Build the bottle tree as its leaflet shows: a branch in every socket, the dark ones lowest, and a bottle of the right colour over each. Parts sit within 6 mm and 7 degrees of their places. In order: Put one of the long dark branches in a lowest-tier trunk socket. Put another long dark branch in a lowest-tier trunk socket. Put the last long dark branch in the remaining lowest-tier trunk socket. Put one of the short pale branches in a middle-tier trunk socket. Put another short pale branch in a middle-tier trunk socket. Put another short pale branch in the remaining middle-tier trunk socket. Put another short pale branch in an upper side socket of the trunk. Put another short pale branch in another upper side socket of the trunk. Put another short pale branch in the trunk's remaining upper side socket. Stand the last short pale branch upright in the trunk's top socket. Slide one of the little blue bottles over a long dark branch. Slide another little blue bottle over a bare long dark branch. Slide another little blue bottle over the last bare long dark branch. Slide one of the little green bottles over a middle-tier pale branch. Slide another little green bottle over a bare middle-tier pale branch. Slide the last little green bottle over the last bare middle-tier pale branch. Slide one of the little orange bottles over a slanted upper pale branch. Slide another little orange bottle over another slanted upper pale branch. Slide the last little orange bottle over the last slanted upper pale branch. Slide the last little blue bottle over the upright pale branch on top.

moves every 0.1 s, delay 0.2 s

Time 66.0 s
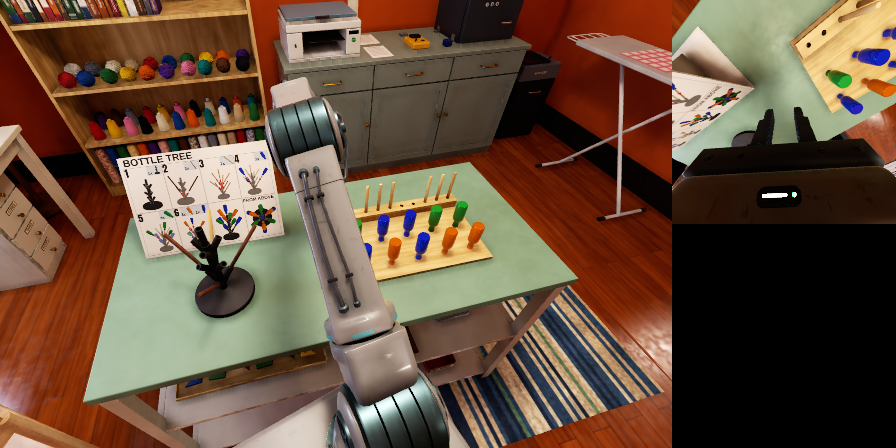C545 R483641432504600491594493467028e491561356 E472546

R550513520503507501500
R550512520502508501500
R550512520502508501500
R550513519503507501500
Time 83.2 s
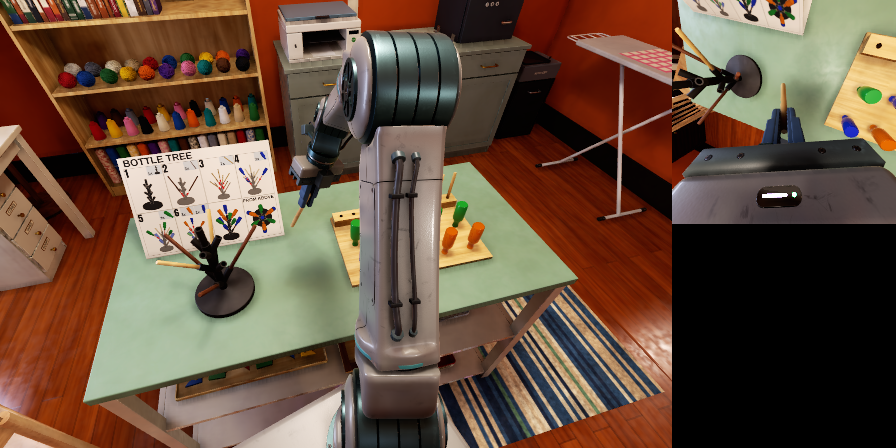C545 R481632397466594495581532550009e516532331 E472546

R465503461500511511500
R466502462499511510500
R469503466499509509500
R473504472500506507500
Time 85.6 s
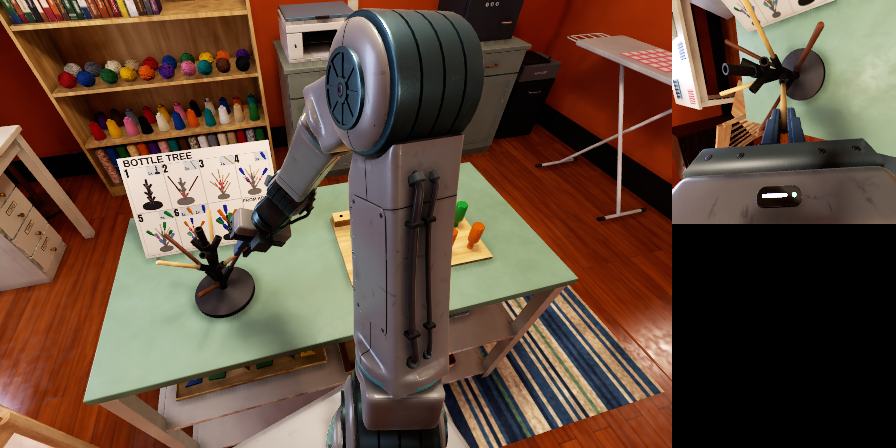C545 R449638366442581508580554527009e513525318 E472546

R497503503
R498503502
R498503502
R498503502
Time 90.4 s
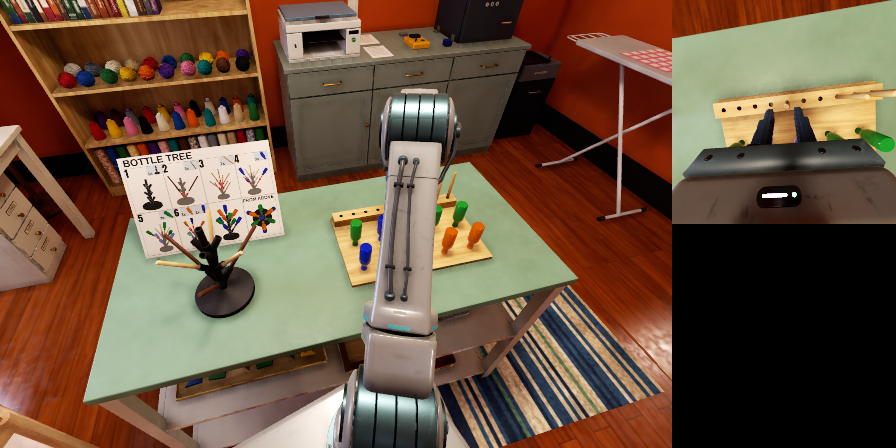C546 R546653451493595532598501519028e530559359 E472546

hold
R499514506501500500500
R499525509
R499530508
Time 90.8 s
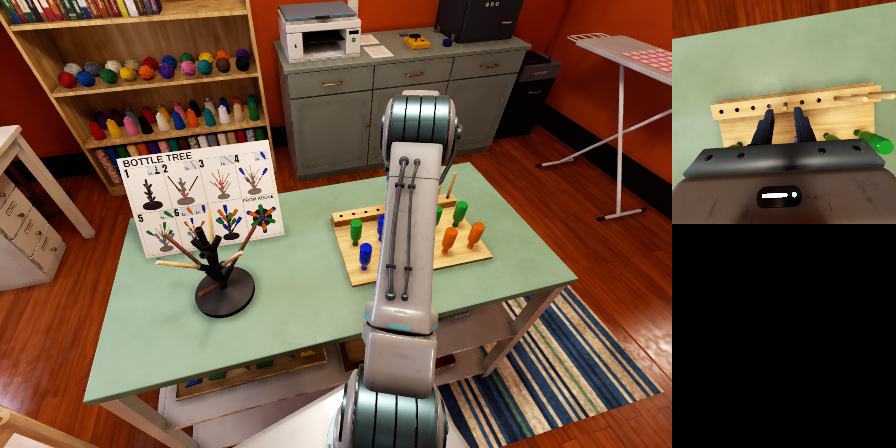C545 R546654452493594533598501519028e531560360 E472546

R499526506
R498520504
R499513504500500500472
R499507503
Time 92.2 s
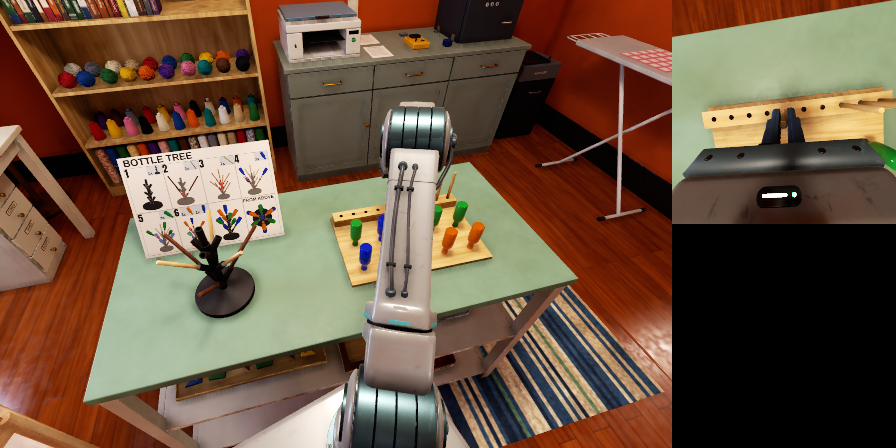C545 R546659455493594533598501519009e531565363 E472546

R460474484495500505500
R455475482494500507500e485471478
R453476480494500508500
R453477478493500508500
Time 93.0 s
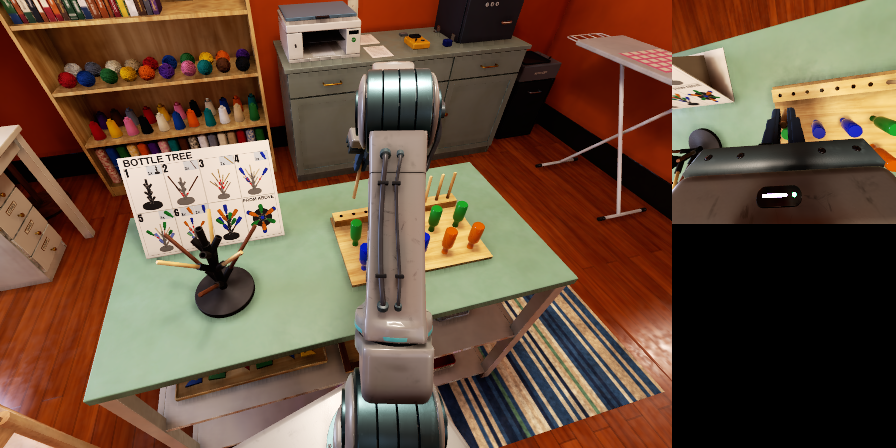C545 R516635440478595521597518518009e520547350 E472546

R455484469493500508500
R455486468493500508500
R454489468493499508500
R453492468493499509500
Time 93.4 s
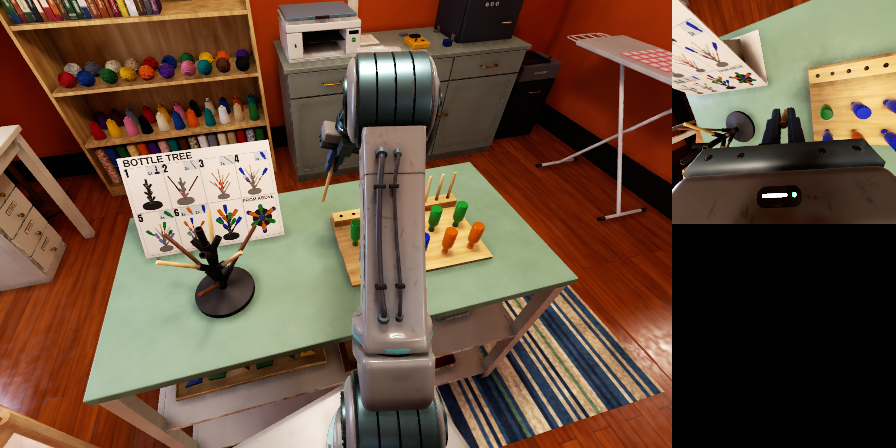C545 R496626427466593512594532515009e516540342 E472546

R453493469493500509500
R451493470493500508500
R450494472493500508500
R450495474494500508500
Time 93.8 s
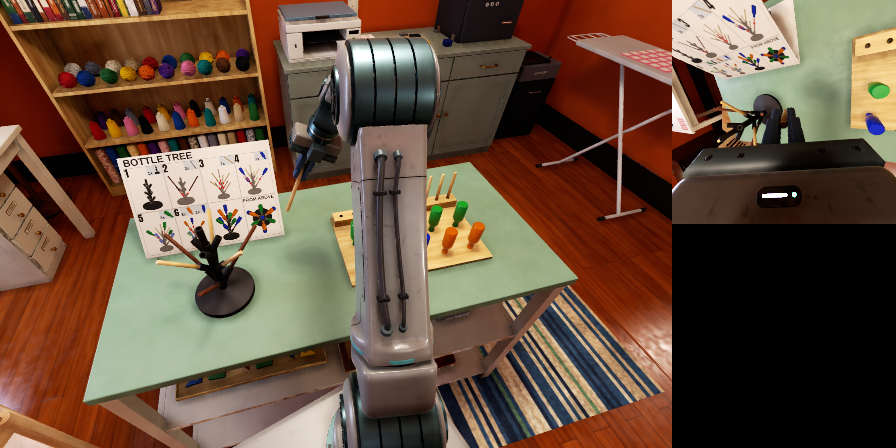C545 R476622413455589503589544512009e513535335 E472546

R456496478495500507500
R463498481496500505500
R472501487497500504500
R482503492
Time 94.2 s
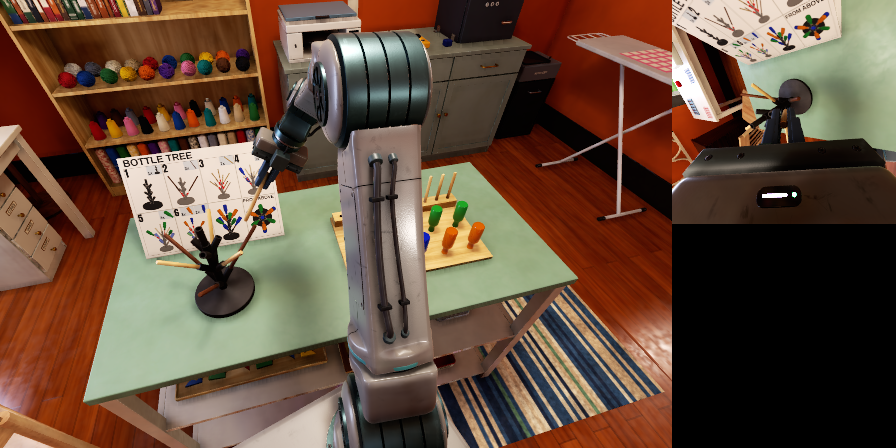C545 R456619401446584496584554507009e509533331 E472546

R491503497
hold
hold
hold
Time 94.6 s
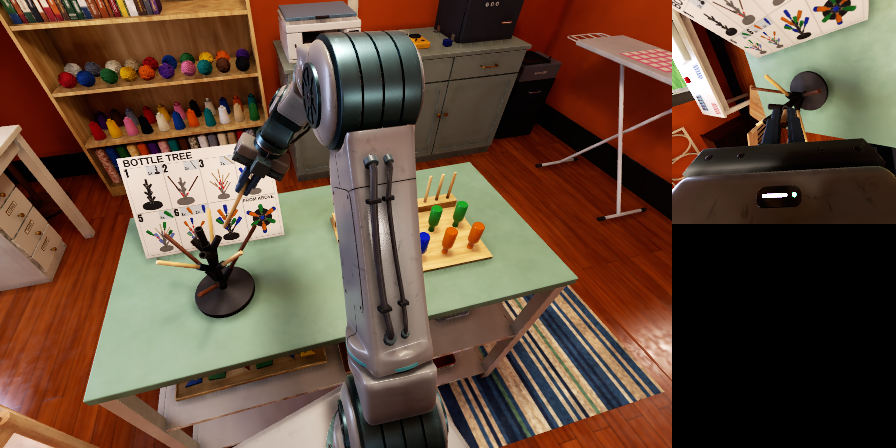C545 R447619396443582494582557506009e507532330 E472546

hold
hold
R500501502
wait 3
R496506500500500500507
R492510498
R492511497
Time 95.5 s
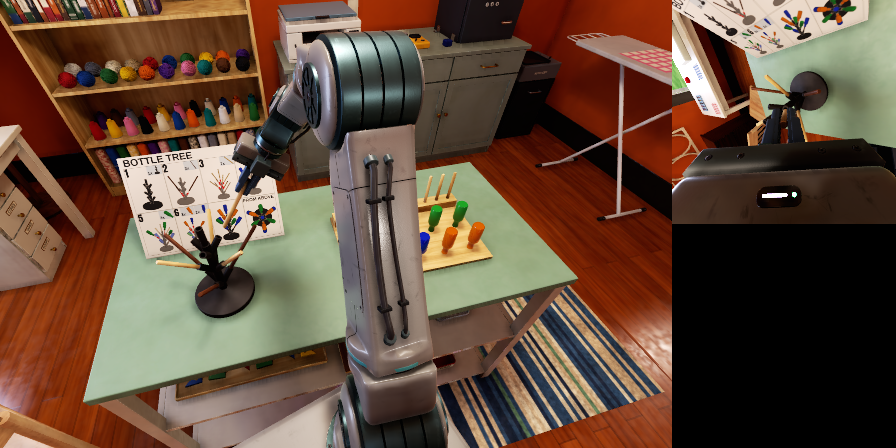C545 R448619396443582494582557506009e507532330 E472546

R495508498
R498504499
R499502501
hold
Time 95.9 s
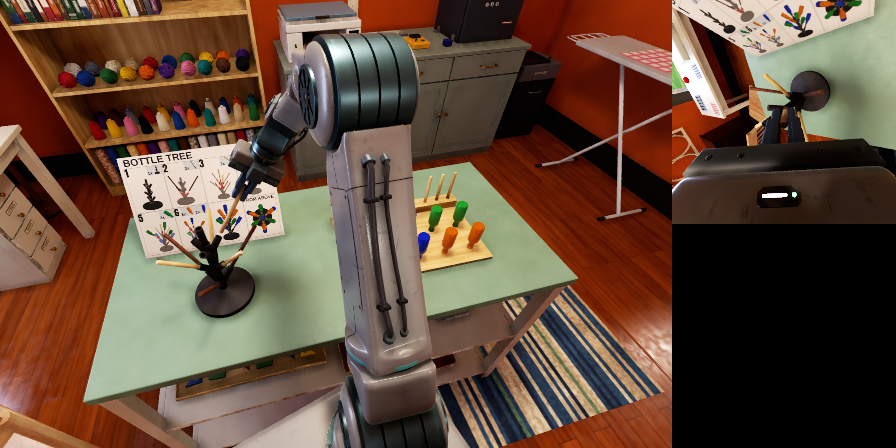C545 R445622395443582494582557506009e506533331 E472546

hold
R498503500
R496505499
R496505499
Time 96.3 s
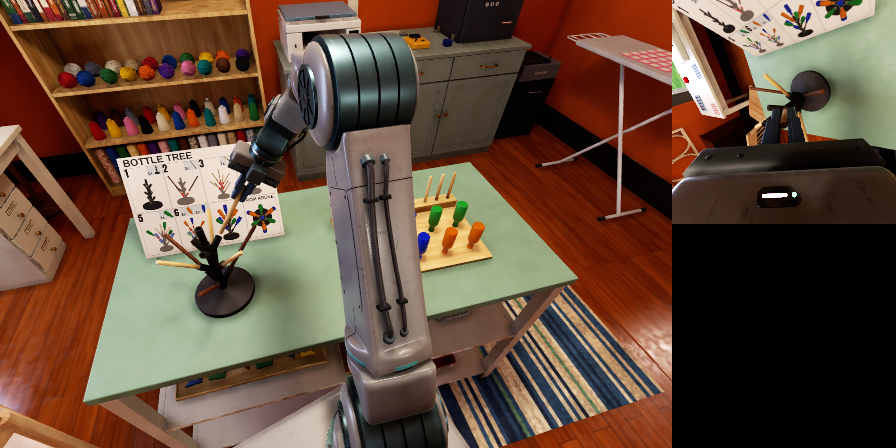C545 R445623394443582494582557506009e506533331 E472546

R498504500
R498503500
R498503501
R498504501
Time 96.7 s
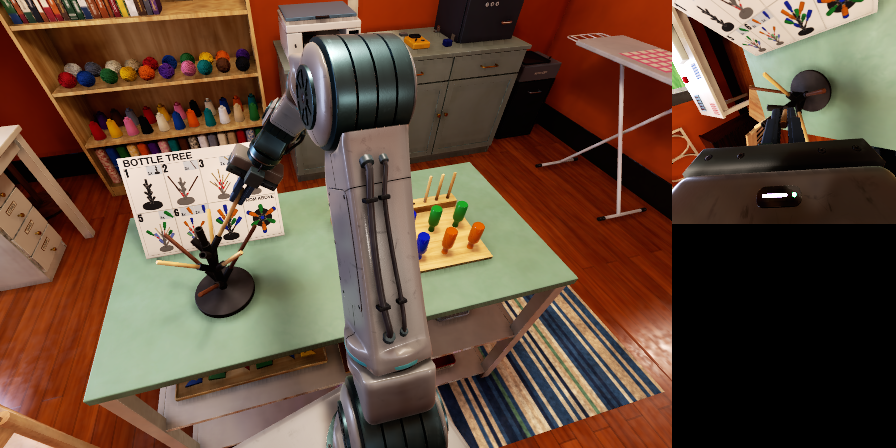C545 R444624394443582494582557506009e506533331 E472546

R497505500
R494509497
R491513495
R491514494
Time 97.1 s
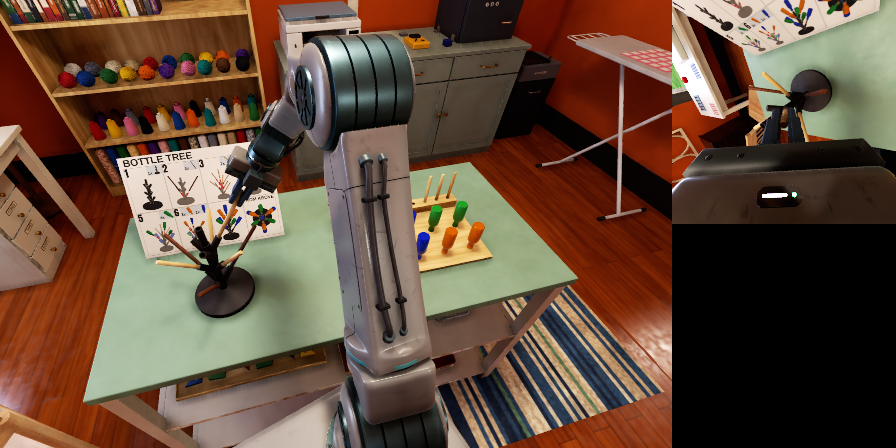C545 R443625393443582494582557506009e505533332 E472546

R492513495
R494509497
hold
hold
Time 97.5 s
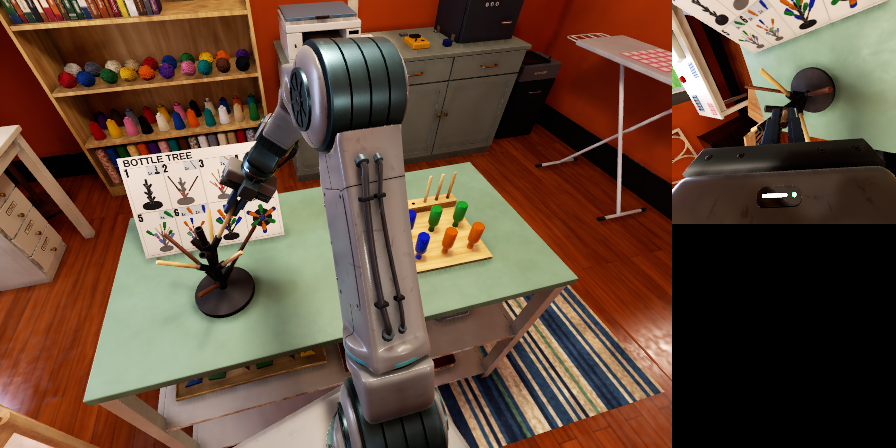C545 R440631390443582494582557506009e504534333 E472546

R499502501500500500515
hold
hold
R499501502
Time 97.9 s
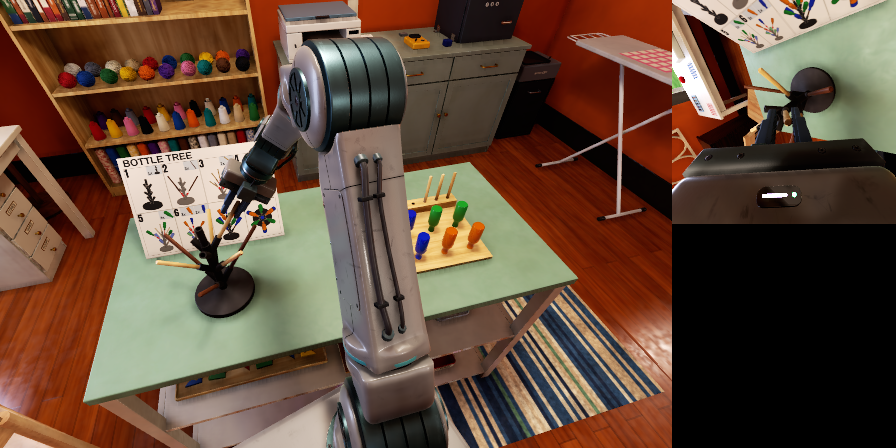C545 R439631390443582494582557506024e504534333 E472546

R500500502
R505493504
R510485506
R515479508
R519477510500499500504
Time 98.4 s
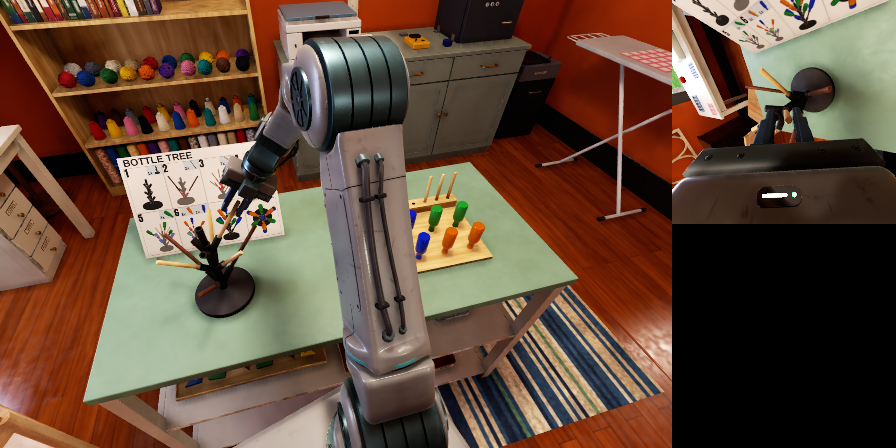C545 R441628391443582494582557506024e504534332 E472546

R529485514501500499500
R539496518502500498500
R547504521504501496500
R551509523507501495500
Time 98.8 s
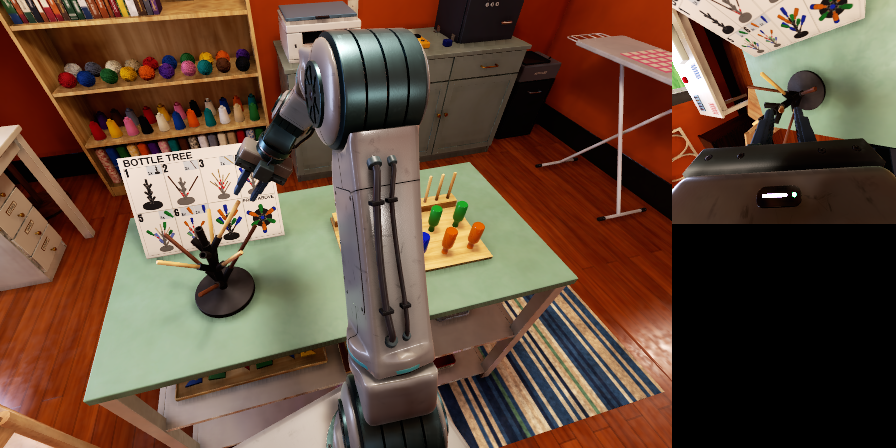C545 R451621395444582495582557507028e508532329 E472546

R553511524508501495500
R553511525508501495500
R552512526508501494500
R551513526509501494500
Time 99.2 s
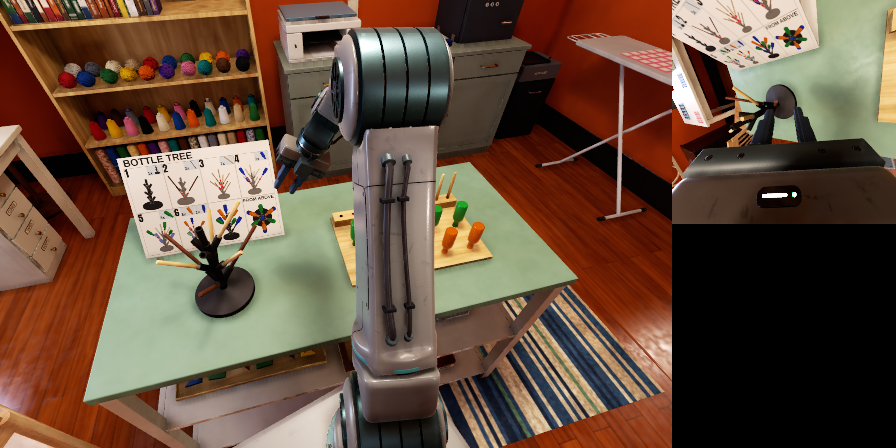C545 R473624405449586504586550511028e513532330 E472546

R551513526509502494500
R551513527508502494500
R550514527508501494500
R550515527508501495500
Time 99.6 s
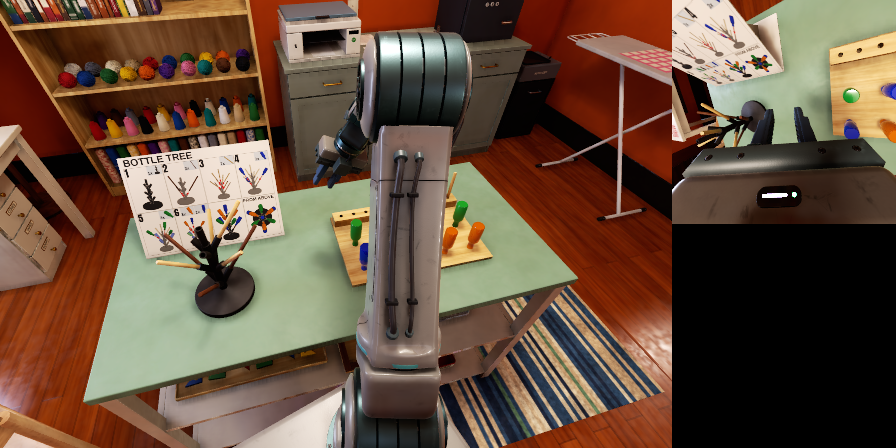C545 R496628415456588516590541515028e519533333 E472546

R551514527509502495500
R551514527509502494500
R550514527509501494500
R550515526508501494500
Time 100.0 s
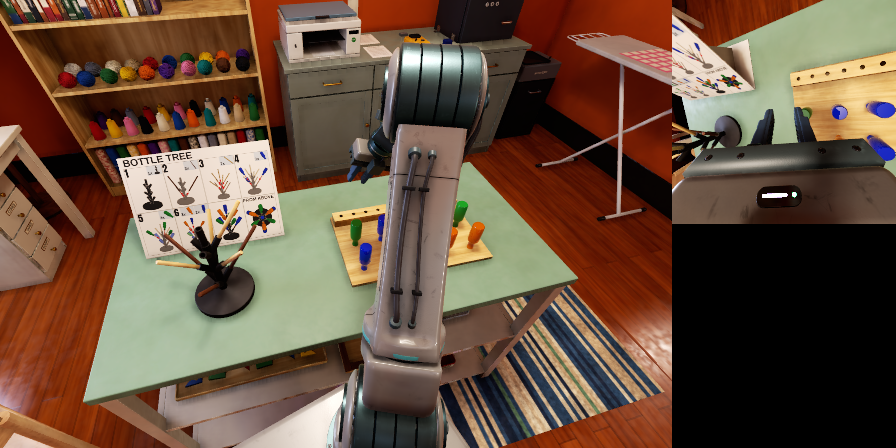C545 R518634427464589528593532518028e526537338 E472546

R551515526508502495500
R550514526509502495500
R551514526509502494500
R551514525509502494500
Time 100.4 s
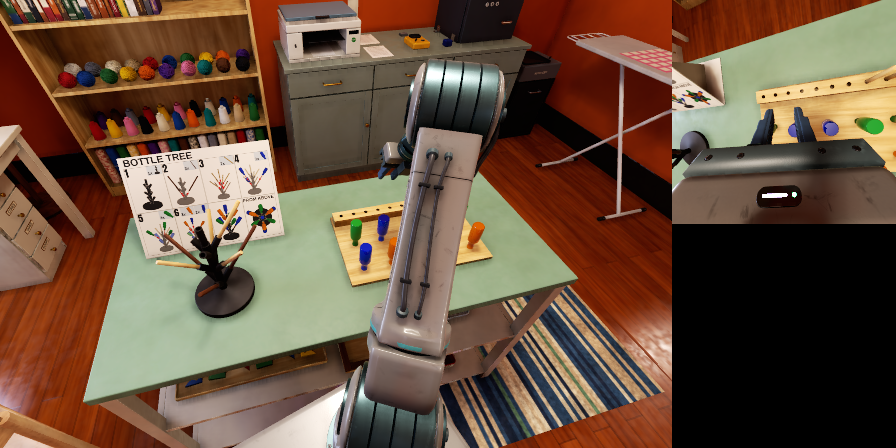C545 R539640438471587540595523520028e535544344 E472546

R551515525509501494500e526515505
R551515525509501495500
R550515526508502495500
R549515525508502495500
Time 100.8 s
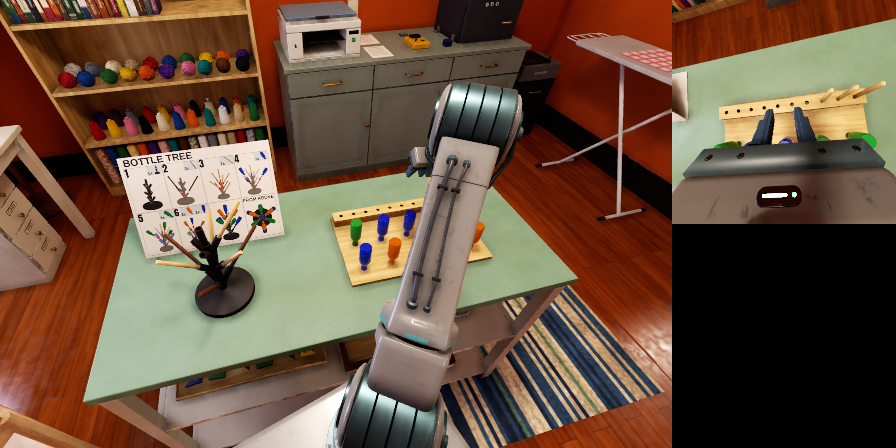C545 R561645448479583551597512521028e545552349 E472546

R543515523507501495500
R536513519506501496500
R525511514
R516509510502501499500
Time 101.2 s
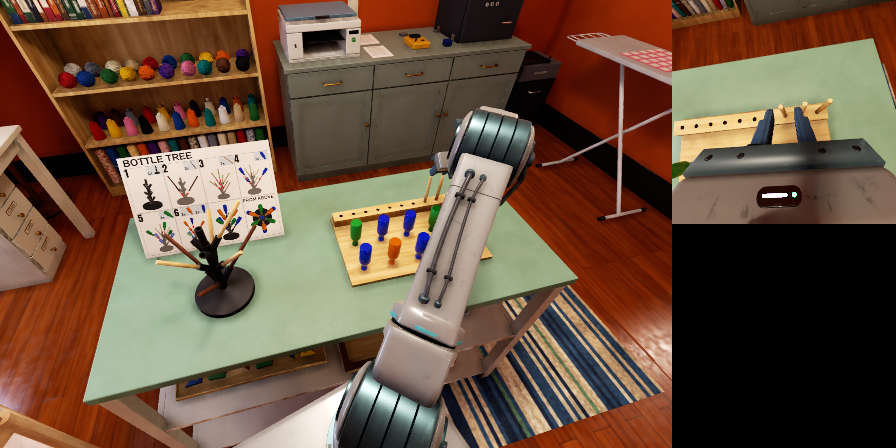C545 R581651458486579560598503519028e555564354 E472546

R508506506
R502503503
hold
hold
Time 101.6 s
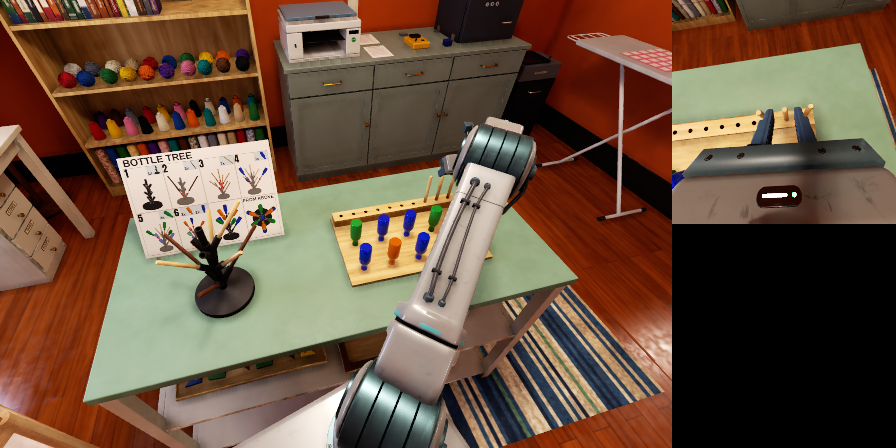C546 R587654461487577562598501519028e560571356 E472546

R498511507500499500500
R497521513501499500500
R497527514
R498525511
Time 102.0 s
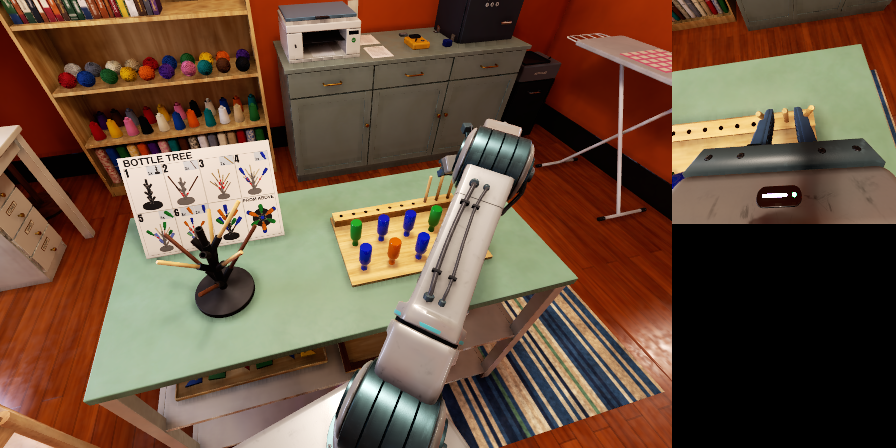C545 R587656462487577562598501519028e560572357 E472546

R499518507
R499512505
R500506503
hold
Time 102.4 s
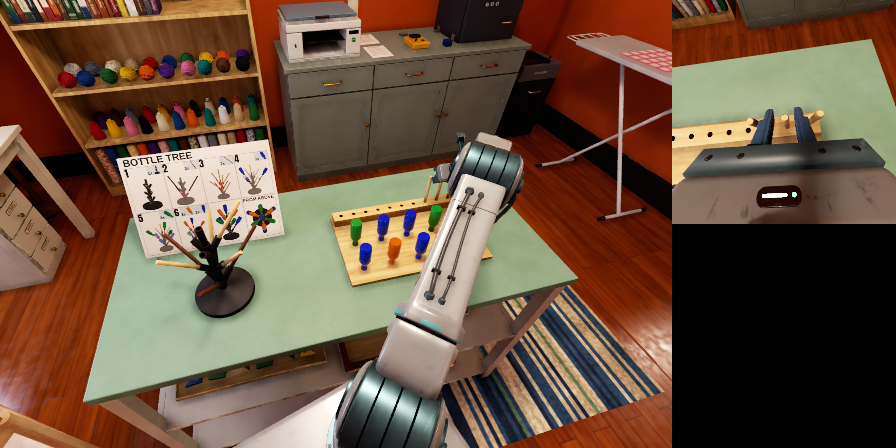C546 R586665466487577563598501519028e561581360 E472546

hold
R500501502500500500472
R500502502
hold
hold
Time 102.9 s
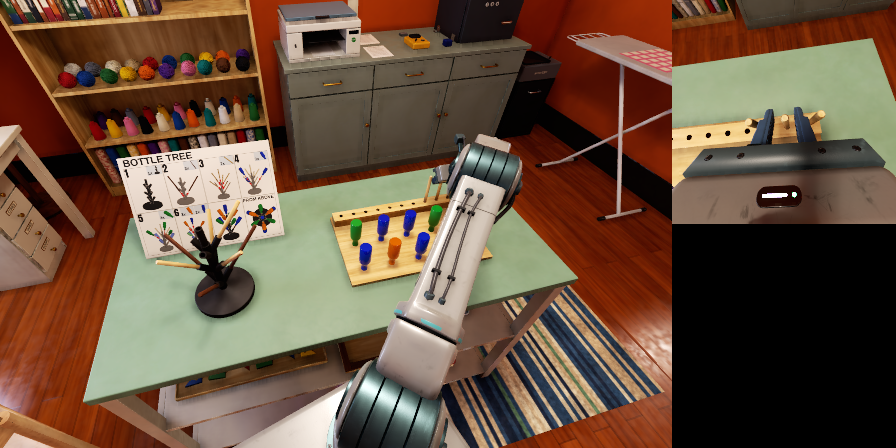C545 R586665466487576563598501519020e561582361 E472546

hold
hold
R500493502
R500482502
R500470502
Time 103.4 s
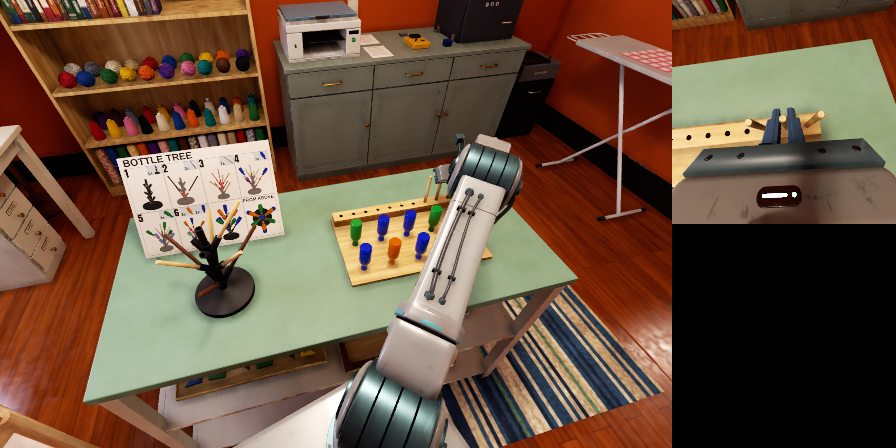C545 R586665466487576563598501519009e561582361 E472546

R499464501
R497459498499499500500
R494456492498498499500
R487455485497496498500
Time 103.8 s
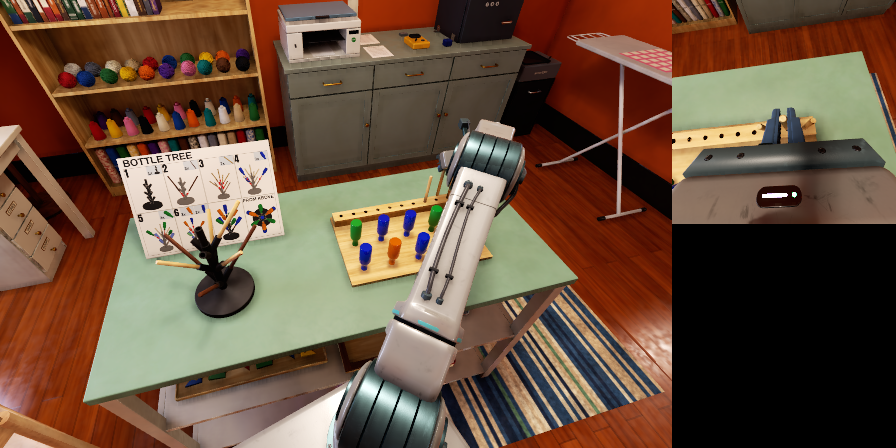C546 R586651466487576563598501520009e559575359 E472546

R481457478497495498500
R476461473496493497500
R472464470495492497500
R468468468495492497500
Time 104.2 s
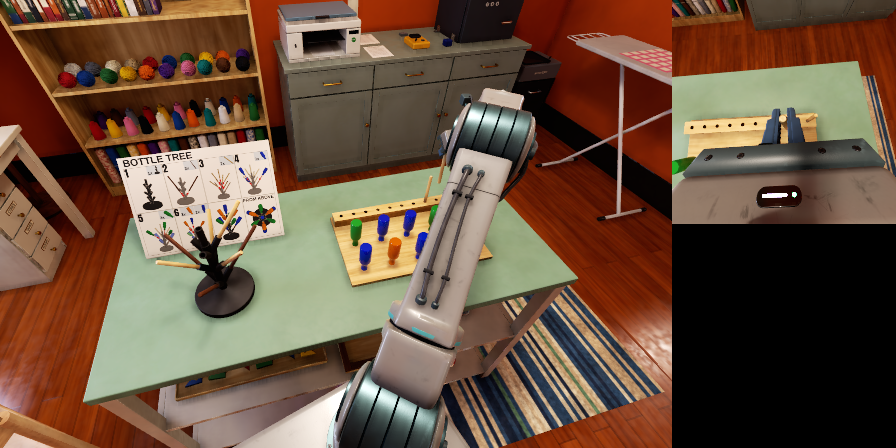C545 R580632458485579560597499525009e553560352 E472546

R465471468495493497500
R462474468495492496500
R460476469495492496500
R459478470495492497500
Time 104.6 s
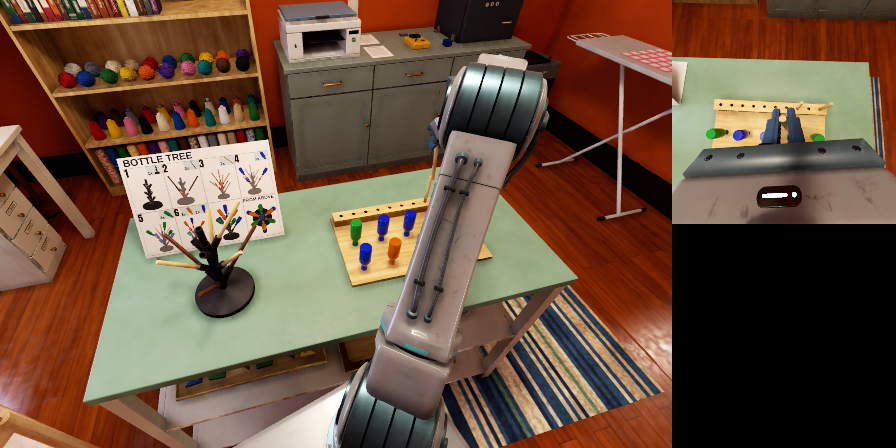C545 R566618444483583553593496536009e544544341 E472546

R457479471495492497500
R455481472494492497500
R453483473494492497500
R452484474495492496500
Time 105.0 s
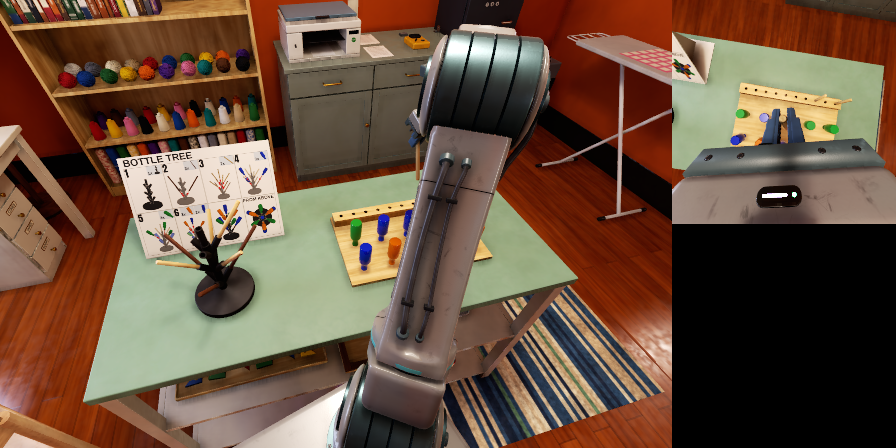C545 R549608430482587545588494547009e534532329 E472546

R452486475495492496500
R450487477495492497500
R449489479495492497500
R448490481495492497500
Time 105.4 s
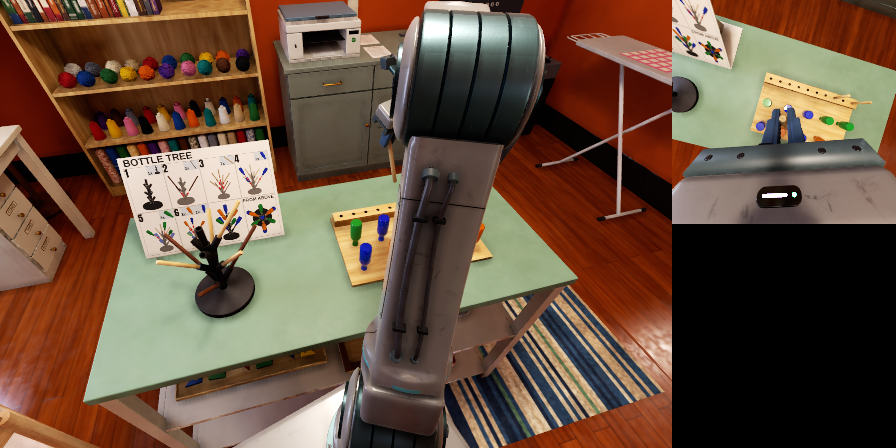C545 R529601418482591537582493557009e525526318 E472546

R447491482495492497500
R446493483495493497500
R446495485495493497500
R446496486495492497500
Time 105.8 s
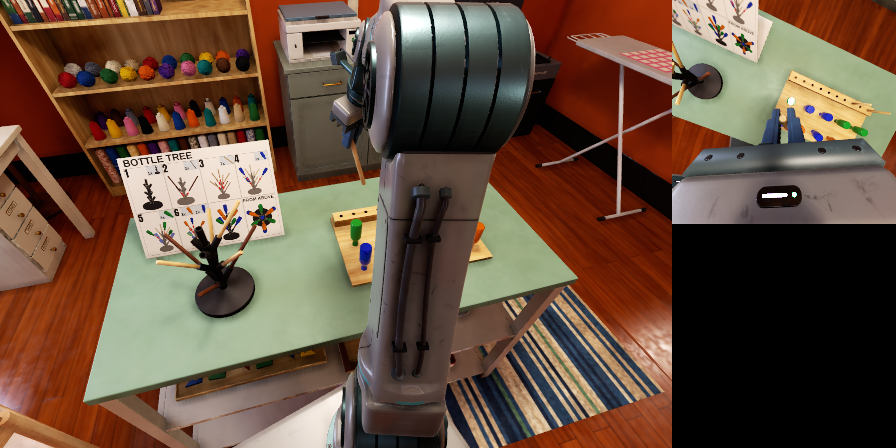C545 R506596409483594528574493567009e519523311 E472546

R446498488495492497500
R444500489496492497500
R444501490496492496500
R444503491495492496500
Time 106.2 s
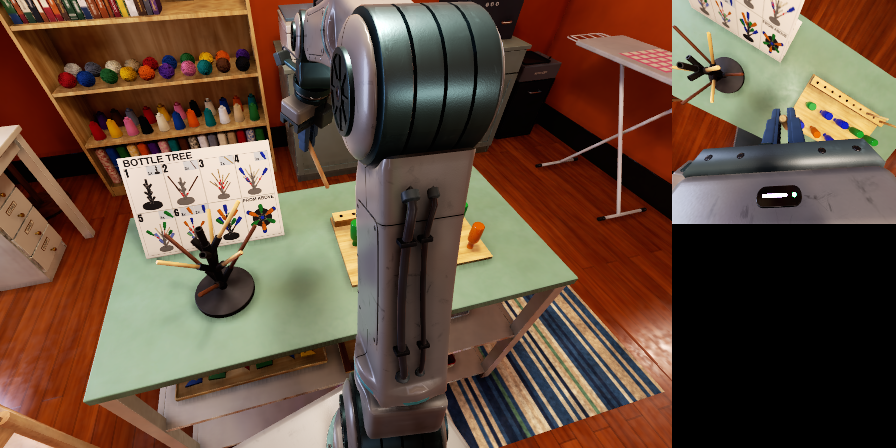C545 R483594402485597520566495575009e514523311 E472546

R444505492495493497500
R444507494496493497500
R444508494496492497500
R444510494496492497500
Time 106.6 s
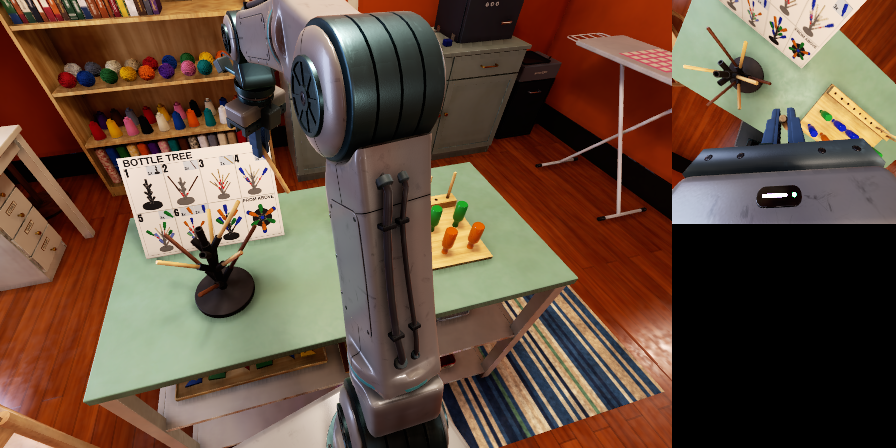C545 R460595398489599512557496582009e507526317 E472546

R445512495495492497500
R445514495495493497500
R446516496496493497500
R446518496496493497500
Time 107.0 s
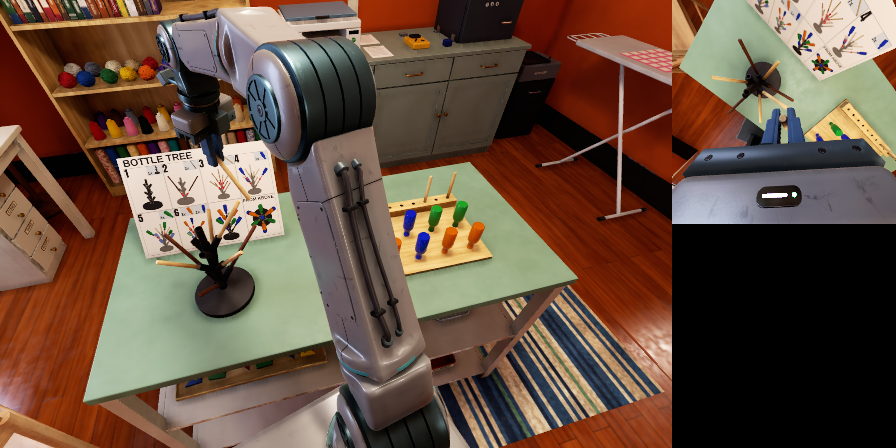C545 R436599395493600504547499588009e495533327 E472546

R447520496496493498500
R448523496497494498500
R450525495498496498500
R456525495499497499500
